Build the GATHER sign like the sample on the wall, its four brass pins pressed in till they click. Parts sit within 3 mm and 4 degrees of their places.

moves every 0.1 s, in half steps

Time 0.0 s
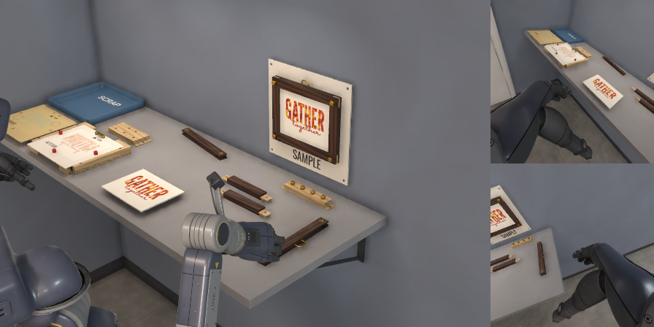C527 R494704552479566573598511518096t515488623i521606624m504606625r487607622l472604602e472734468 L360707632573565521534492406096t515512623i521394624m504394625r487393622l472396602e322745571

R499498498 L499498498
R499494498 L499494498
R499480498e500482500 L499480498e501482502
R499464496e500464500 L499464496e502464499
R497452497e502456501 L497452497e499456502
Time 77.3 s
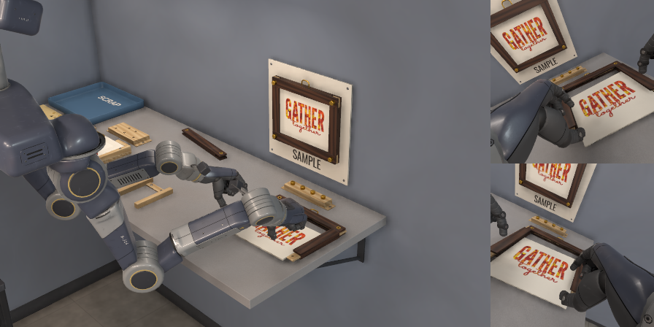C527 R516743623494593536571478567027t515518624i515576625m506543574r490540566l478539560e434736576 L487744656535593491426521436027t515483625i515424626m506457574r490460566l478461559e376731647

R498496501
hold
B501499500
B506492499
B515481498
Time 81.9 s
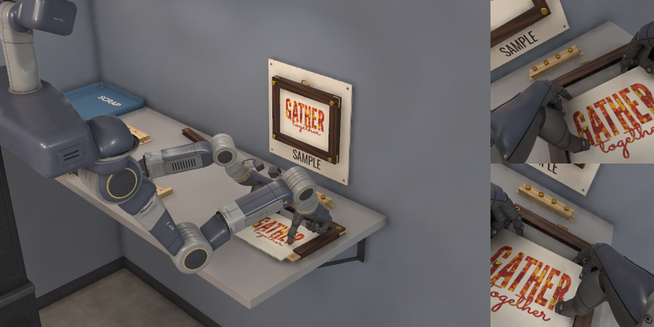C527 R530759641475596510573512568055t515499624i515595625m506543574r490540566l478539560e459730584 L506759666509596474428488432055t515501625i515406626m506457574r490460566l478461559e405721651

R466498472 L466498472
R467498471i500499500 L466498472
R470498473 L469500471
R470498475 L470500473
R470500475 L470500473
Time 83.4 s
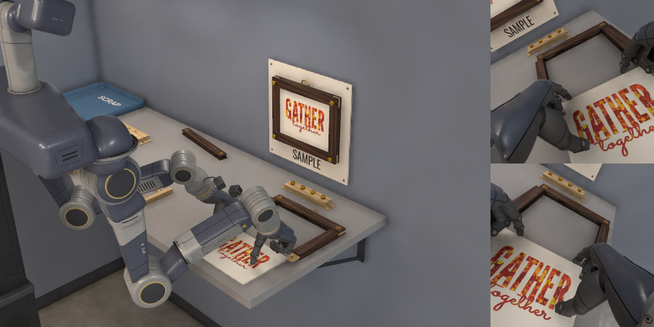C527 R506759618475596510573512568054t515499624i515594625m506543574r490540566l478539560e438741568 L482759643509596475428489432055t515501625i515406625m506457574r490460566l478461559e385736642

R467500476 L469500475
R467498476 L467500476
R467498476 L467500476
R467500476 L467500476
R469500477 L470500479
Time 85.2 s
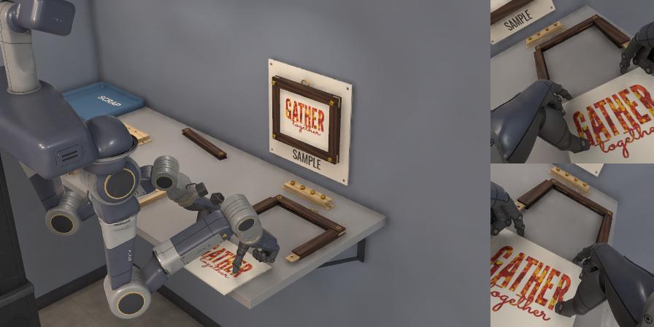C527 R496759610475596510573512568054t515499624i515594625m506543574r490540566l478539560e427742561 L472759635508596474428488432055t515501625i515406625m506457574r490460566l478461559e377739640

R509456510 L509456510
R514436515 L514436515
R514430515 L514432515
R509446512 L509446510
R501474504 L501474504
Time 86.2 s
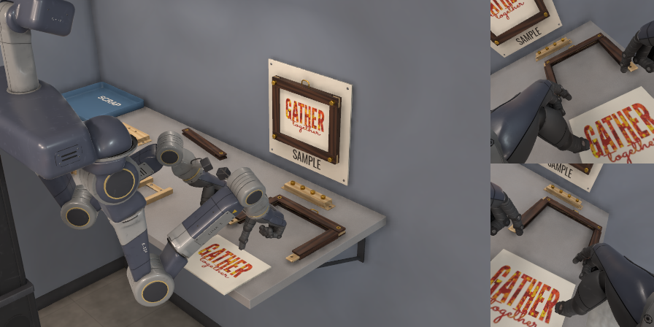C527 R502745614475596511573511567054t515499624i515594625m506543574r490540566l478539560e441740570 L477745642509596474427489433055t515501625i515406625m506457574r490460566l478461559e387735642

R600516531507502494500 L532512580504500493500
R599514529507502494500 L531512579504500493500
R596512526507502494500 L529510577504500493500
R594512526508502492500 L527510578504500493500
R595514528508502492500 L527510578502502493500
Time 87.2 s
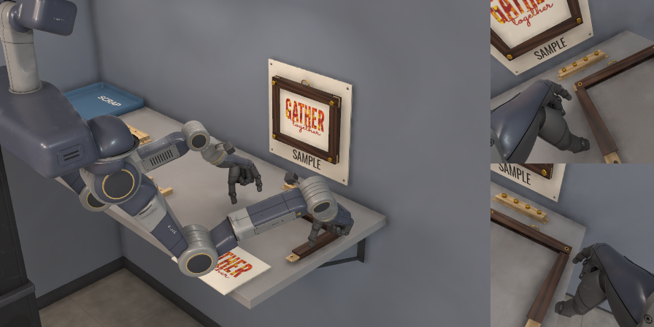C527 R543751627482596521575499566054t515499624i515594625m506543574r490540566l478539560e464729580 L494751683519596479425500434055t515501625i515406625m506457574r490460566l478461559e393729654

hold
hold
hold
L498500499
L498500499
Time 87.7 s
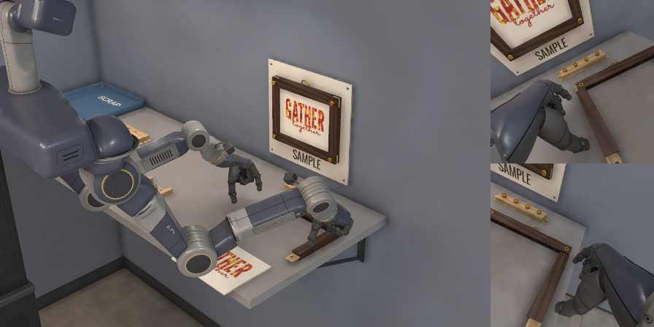C527 R543751627483596521575499566054t515499624i515594625m506543574r490540566l478539560e464729580 L494751683519596480425501434055t515501625i515406625m506457574r490460566l478461559e393729654

R498498501
hold
hold
R467506478501512498500 L501508498500498500500
R437512457503522495500 L503520495
R427516451503522497500 L498524494500498500500
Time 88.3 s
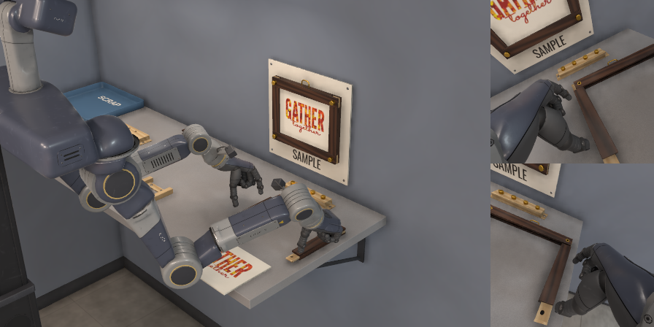C527 R535753621487596524581496558054t515499624i515594625m506543574r490540566l478539560e455734576 L495755682519596480426501433055t515501625i515406625m506457574r490460566l478461559e393730653

R433518458502518499500 L497524497
R459528478500514500500 L499522498
R487532499 L501520498
R503522512 L505512495
R504508515500496500500 L508502490500502500500
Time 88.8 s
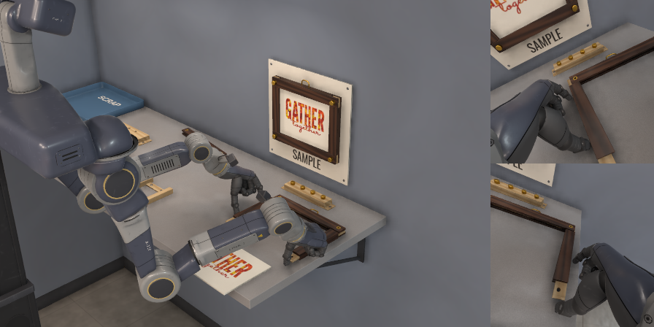C527 R529760619489596525586496551054t515499624i515594625m506543574r490540566l478539560e443739571 L496760681519596480426500433055t515501625i515406625m506457574r490460566l478461559e392730652

R502498514500496500500 L508498490
R500496508 L504498491500502500500
R499498504500498500500
L499498498
hold
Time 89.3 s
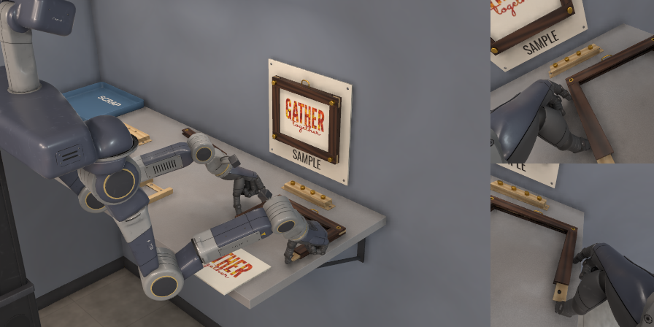C527 R530760620488596525585496553054t515499624i515594625m506543574r490540566l478539560e445739572 L497760680518596480425500434055t515501625i515406625m506457574r490460566l478461559e394730652

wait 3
R498496499 L496498501
L496496501
R498498499
hold
hold
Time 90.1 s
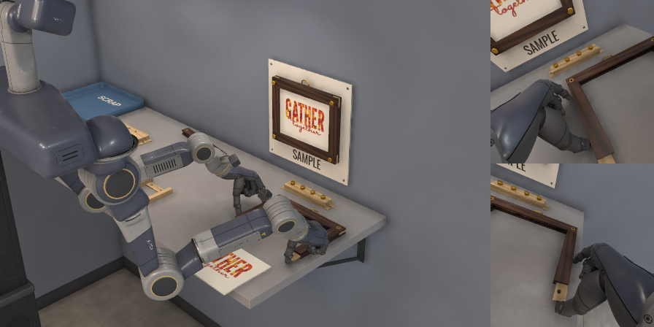C527 R530760620488596525585496553054t515499624i515594625m506543574r490540566l478539560e445739572 L497759680518596480425500434055t515501625i515406625m506457574r490460566l478461559e394729652

hold
hold
R498498501
R502498499
R503498497
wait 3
L496500501
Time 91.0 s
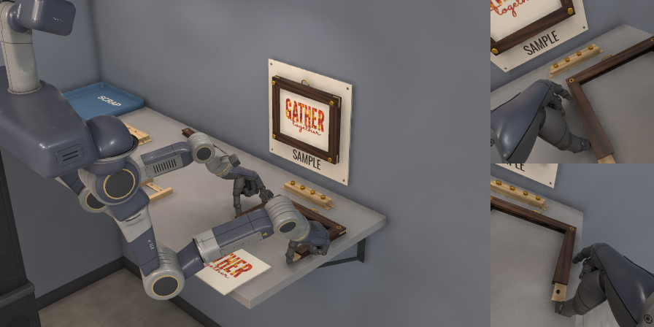C527 R530760620488596525585496553054t515499624i515594625m506543574r490540566l478539560e445739572 L497759680518596480425500434055t515501625i515406625m506457574r490460566l478461559e394729652

R499498498 L494498502
R497494490 L491494505
R495484483t500506500i500496500 L488484509t500496500i500504500
R494458485t500513500i500488500 L489460505t500489500i500512500
R490436492501500498500t500513500i500488500 L488438495501500498500t500489500
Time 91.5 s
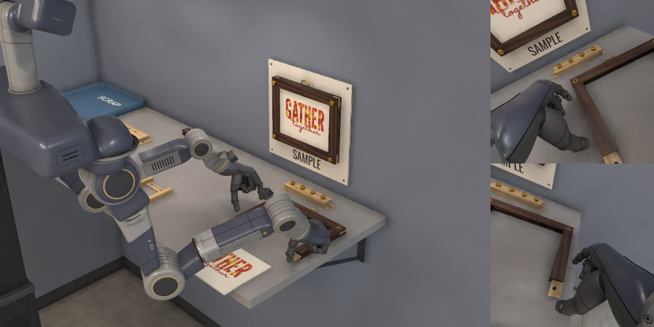C527 R530757618488596525585496553051t515502624i515592625m506543574r490540566l478539560e446738572 L495757681518596480425500434052t515499625i515408625m506457574r490460566l478461559e393729653

R478442487506500490500t500512500i500488500 L478444481503500489500t500489500i500511500
R464462474511498480500t500501500i500499500 L462464467505498480500t500490500i500510500
R453480465516498473500t500507500i500492500m500500499r500500499l501500499 L449478456507496471500t500491500i500505500
R443490459517498471500t500501500i500497500m500500501 L442486447508496469500t500498500i500505500
R431492450517498471500t500503500i500495500m500500501 L434492439504496470500t500498500
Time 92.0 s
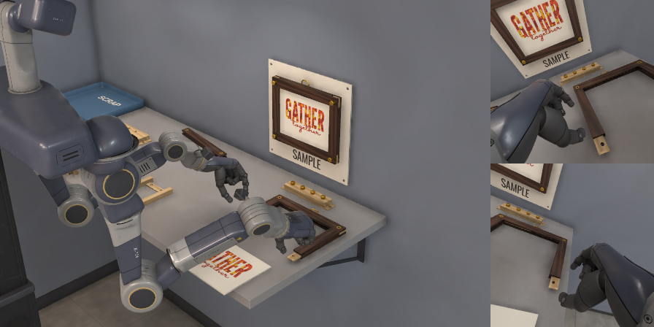C527 R521746610507593536581474552029t515516624i515577626m506543574r490540566l479539559e431742564 L486745672538591486429519432028t515483625i515424626m506457574r490460566l478461559e378738645

R422494440514496475500t500503500i500498500m500500501 L430496434503496472500i500503500
R418498435t501510499i501489498m500500498 L426500431501494479500t500489498i501512498m500500498r500499498l501500499
R419504437497498505500t500502500i500498500m500500499r500500501l500500501 L425504429498494484500t500496499i500504499m499500500r500499500l501500500
R427512443492498517500t500507499i500492499r500501500l499500500 L427508429497494495500t500499500i500498500m500500501
R437520451490496525500t499497501i499505501m500500501l500500501 L429512428494494510500t500504501m500500501r500500501l500500501
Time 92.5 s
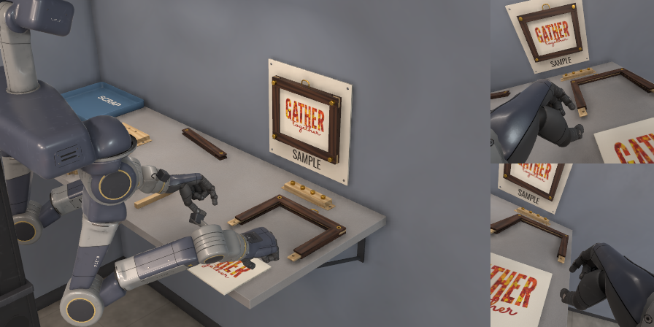C527 R500746594511591539578468553021t516521624i516571625m506543573r490540566l479539560e405739552 L466745653554583489437531429019t515478624i515430625m506457574r490459566l479461559e349742636

R444528455488496532500 L434516431493496520500
R452528461486498533500 L436520432495496526500
R473518476491498521500 L437522434498494532500
R490506492r500499500 L442522439499494533500
R498500499 L465514464499498521500
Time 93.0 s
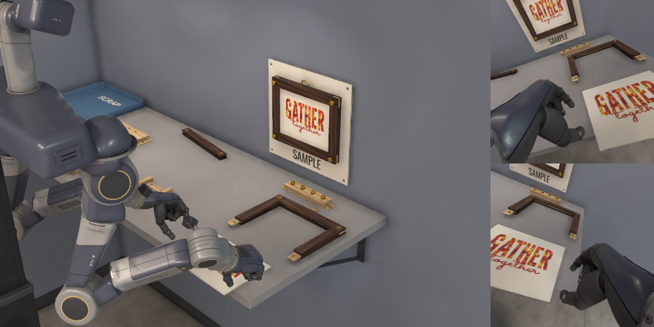C527 R489752585492595532582488557024t515519625i515574626m506543574r490541566l479539560e404739552 L448751634534593488436513424024t515481625i515426625m506457574r490459566l479461560e344742637

L487504489500500508500
hold
L500500500
hold
hold
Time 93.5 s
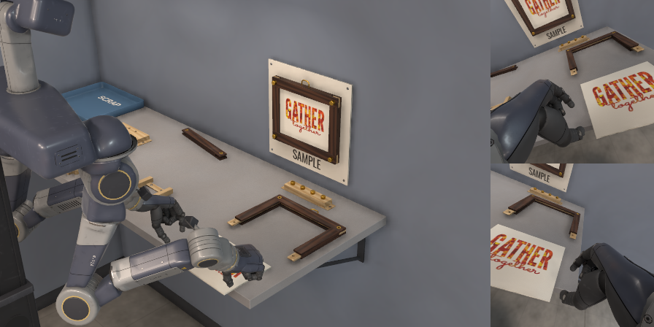C527 R490752585491595531582489557025t515519625i515575626m506543574r490540566l479539560e405739552 L447751633531594488436511424024t515481625i515426625m506457574r490459566l479461560e345742637

hold
R498500501 L500502500
hold
hold
R499500498
hold
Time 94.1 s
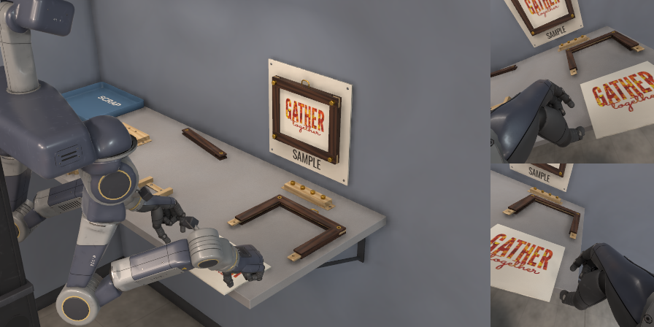C527 R490752585491595531582489557025t515519625i515575626m506543574r490540566l479539560e405739552 L447752633530594488436511424024t515481625i515426625m506457574r490459566l479461560e346742637

R498508501 L499508496
R498524501501502502500 L501524496
R498534501 L503536495
R497534503 L503536495500500500500
R495528505 L501528496
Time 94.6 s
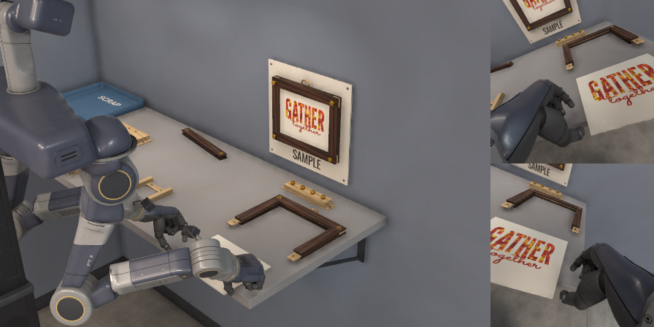C527 R490759586490594532582490556025t515519625i515575626m506543574r490540566l479539560e402738551 L448759632530595488436511424024t515481625i515426625m506457574r490459566l479461560e343741637

R495518503 L501518496
R495508503 L501508496
R493502504 L502502493
R491500506 L504500493
R491498506 L504500493
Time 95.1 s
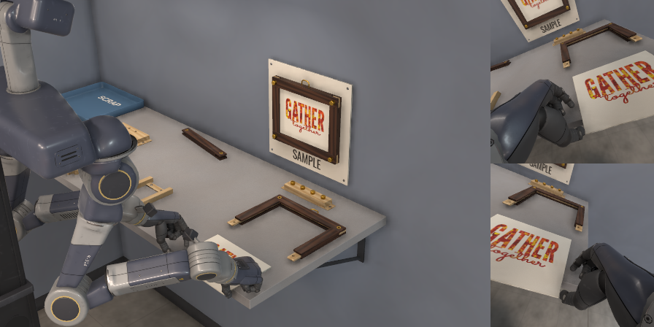C527 R488761587491594532582489556025t515519625i515575626m506543574r490540566l479539560e399737549 L449761630530595488436511424024t515481625i515426625m506457574r490459566l479461560e344741637

R493498506 L504498493
R493498506 L504498493
R495496505497498503500 L503496495497500503500
R497492505494498508500t503500500 L502492499494500508500t503501500
R499490504490500511500t505500500 L502490501490500511500t504501500
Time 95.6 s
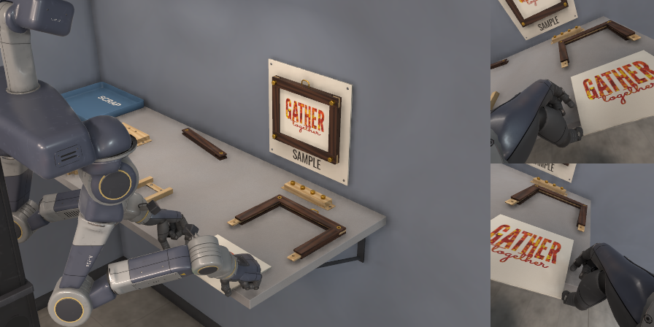C527 R487760588487595528582494557024t512520624i515575626m506543574r490540566l479539560e401737549 L450760630526595485435506424024t512480624i515426625m506457574r490459566l479461560e347742637

R501490504489502511500 L504488501489500511500t505501500
R499490502492500508500t506499500 L502490499492500508500t506501500
R497494503497500505500t507499500
R496496501 L499496498498500501500t507500500
Rt507499500 Lt507500501
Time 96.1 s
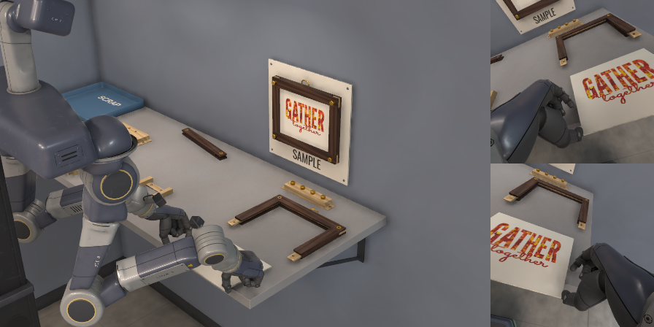C527 R488759588482596523582501557024t513520624i515575626m506543574r490540566l479539560e406739551 L450759630521596480435499424024t513480624i515426625m506457574r490459566l479461560e352742638

Rt508499500
R497500503499498502500 L499500498496500501500t508501501
R497502505498494509500t508498500 L501502498488502503500
R497502505499490511500 L503502497486506504500
R495500505500486506500t508498501 L503500497492512502500t509501500
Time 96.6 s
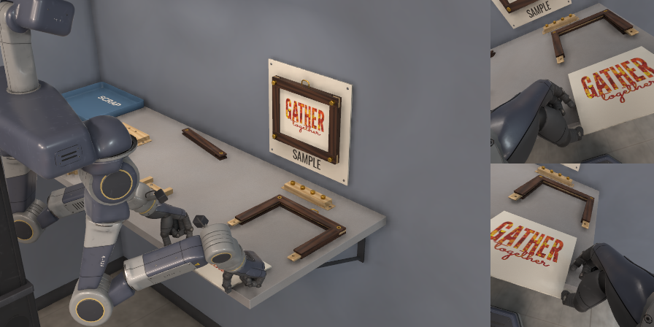C527 R488759589476595521579506561025t513519624i515575626m506543574r490540566l479539560e410740554 L450760630517595473432492427024t513480624i515426625m506457574r490459566l479461560e353742638

R493498506499484502500t509499501 L503498495496516501500
R491498506500484500500 L502496493498516499500t509501500
R491498506500488500500 L502496493499512498500
L502498493t509501500
Rt508501500
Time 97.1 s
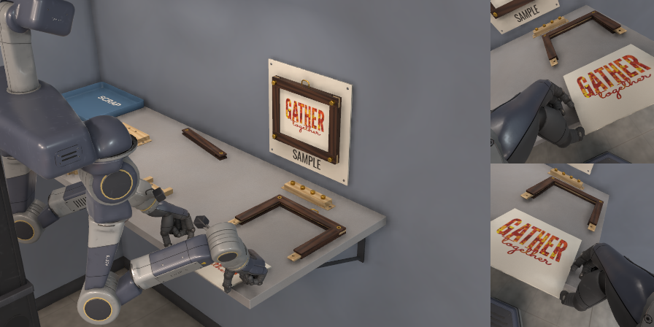C527 R488759589475595518573507568026t515518624i514575625m506543574r490540566l479539560e414741555 L451759630514595472426491434025t515481624i514426625m506457574r490459566l479461560e353742637

R493500504502498501500i501499500
hold
Ri502499500 Lt509500501
R496496507504500499500 L505496495501502496500
R501492512509498494500 L510490499506502490500t509499501i501499501
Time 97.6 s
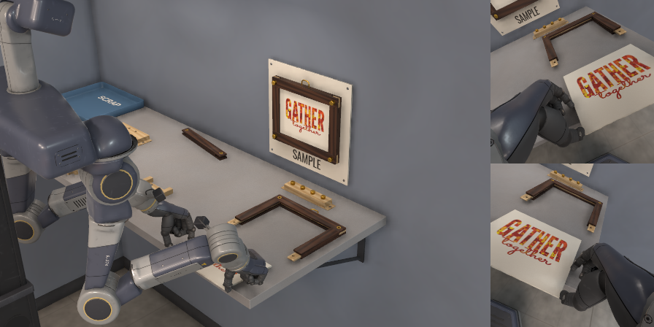C527 R488759589476595520573504569025t516519624i515575625m506543574r490540566l479539560e414741556 L451759630515595473425493434025t515482625i514426625m506457574r490459566l479461560e352742637

R509492518510498491500t507501500 L518486506510500489500
R517494526507500494500 L526490514506500492500
R525496533 L534494520
R528500536502498499500 L537496523i501500500
R528502536t506502501 L537498523t508500500
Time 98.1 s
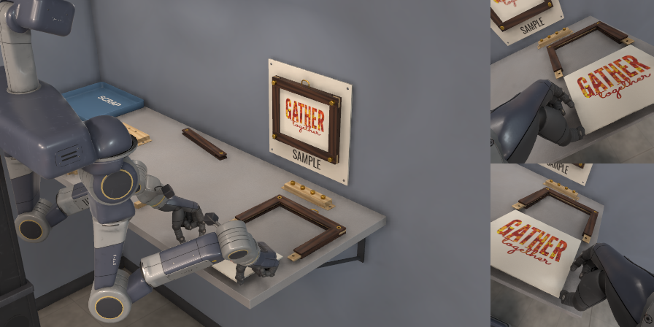C527 R496758596480595523572499569025t516519624i515575625m506543574r490540566l479539560e419742558 L459758637519595477425499434025t515481625i515425626m506457574r490459566l479461560e357742638

R528500536 L537500523i501500499
R520500530 L531498516t508500499
R505500517 L516496504
Lt508499499
Rt505501499 Lt505499500i501499500
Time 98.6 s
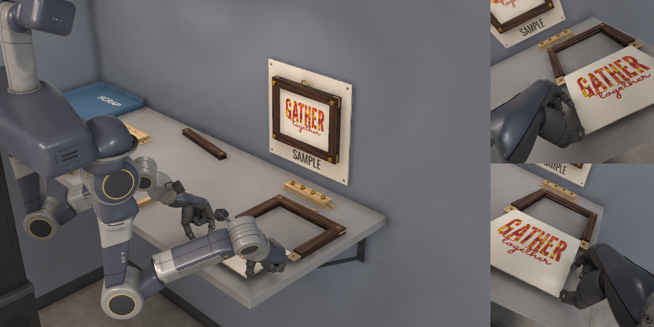C527 R501758600480595523572499569024t516519625i515575625m506543574r490540566l479539560e425742561 L464758641519595477425499434025t515481624i515425625m506457574r490459566l479461560e362742639

Ri501498500 Lt501499500i501500500m500500499r500500499l500500499
R496500507504500499500 L505500495501500496500t500499500
R499506511507500496500 L507508496504500493500
R498510509507498494500i502498500 L507508496504500493500i501501500m500500499r500500499
L504504493
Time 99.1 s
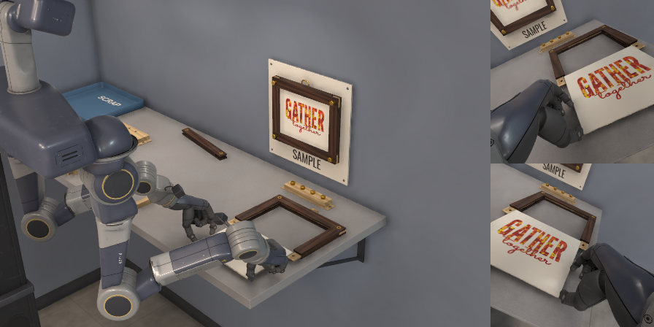C527 R502760601483595526572494569025t516519624i515574625m506543574r490540566l479539560e423742560 L465760642522595480426503433024t513480624i514424625m506457573r490460565l479461559e361742639

Rt504502500
hold
Rt503502500
R494500508i501499500
R496500509502496501500 L502496493501502498500
R498500509t503502500 L504496493501500498500
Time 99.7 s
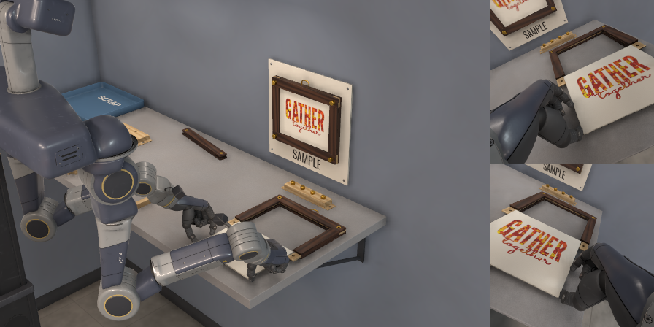C527 R502760601483595527572494569025t516519624i515574625m506543574r490540566l479539560e423742560 L465760642522596481426504433024t513480624i514424625m506457573r490460565l479461559e361742639

R500500508 L507496494
R498500509t502502500 L507496496
R496500509 L505498497
R496498509 L503498497
R496498509501498502500 L505498497
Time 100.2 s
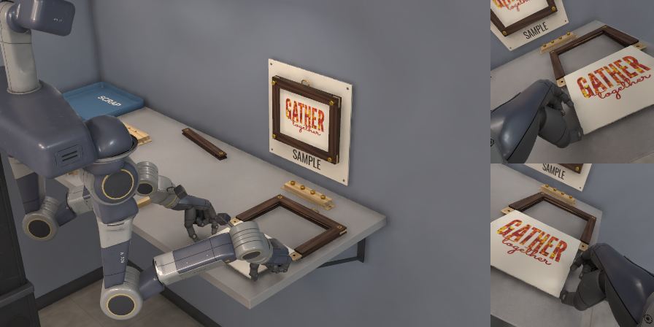C527 R503760602483595527572494569024t515519624i515574625m506543574r490540566l479539560e425742561 L466760643523596481427504432024t513480624i514424625m506457573r490460565l479461559e362742639

R496500509 L505498497498502499500
R496500509501498502500
R496500507 L505498495498502501500
R496500507499498502500 L505498497
R496500507
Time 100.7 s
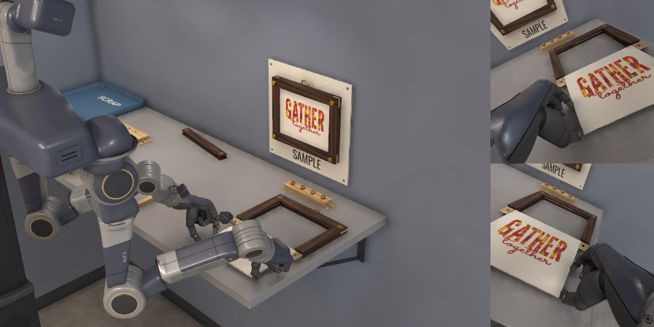C527 R504760603481595525572495569024t515519624i515574625m506543574r490540566l479539560e426742561 L467760643521596480427502432024t513480624i514424625m506457573r490460565l479461559e363742639

R496498509 L505496497498502499500
R498498509t502501500 L506496498
R501498512 L508496500499502498500
R504498514502498499500 L511496503501502498500
R507498519 L514498507
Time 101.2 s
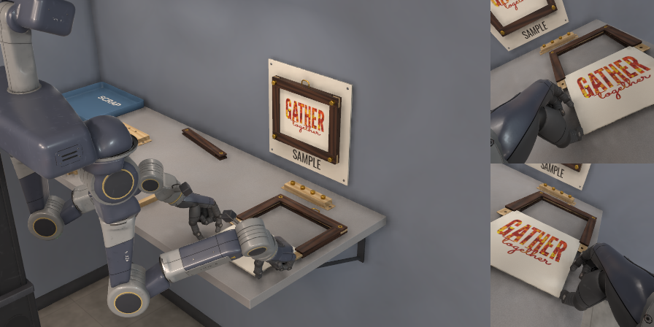C527 R506760605482595526572495569024t515519624i515574625m506543574r490540566l479539560e428742562 L469760645521596480427502432024t513480624i514424625m506457573r490460565l479461559e365742640

R507498519 L514498507
hold
L503496495
hold
hold
